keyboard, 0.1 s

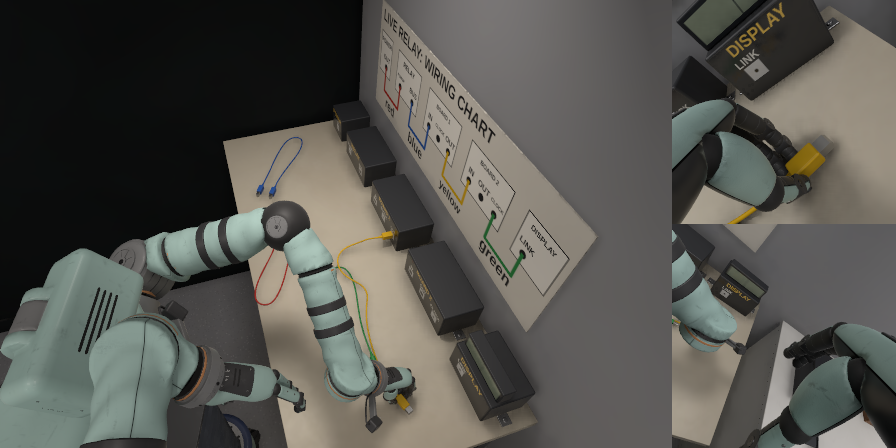R -105 588 189, 0 100 0, 100 0 -1, 81, tips 13 -10 103, 18 89 104, 3 90 105. L 125 914 299, 10 99 -11, -87 4 -49, 8, tips 14 -27 104, 18 -51 104, 3 -45 104. Base. Camera 926, -1 76 65, 100 1 0

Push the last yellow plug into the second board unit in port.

L> r6 x8
